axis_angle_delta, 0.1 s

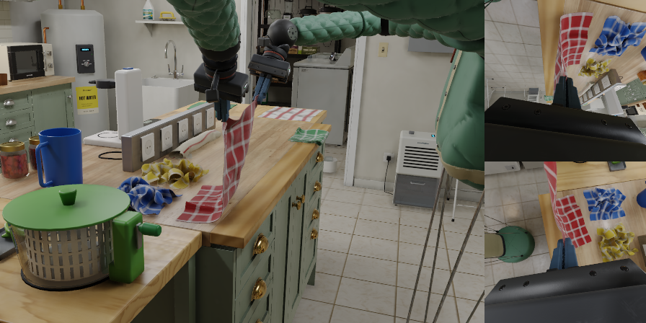R 642 -198 1191, 17 53 -83, 98 -1 19, 2. L 644 72 1191, 16 -53 -83, 98 -1 19, 2. Base. Camera 255 1087 1400, 30 -91 -28, -95 -32 2

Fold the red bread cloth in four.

right position: 1.0 -0.3 3.7; rotation: -0.23 0.97 0.00 4.2; gripper: 0.0
left position: 0.9 -0.3 3.7; rotation: 0.15 0.99 0.00 3.6; gripper: 0.0
base: 0.0 0.0 0.0
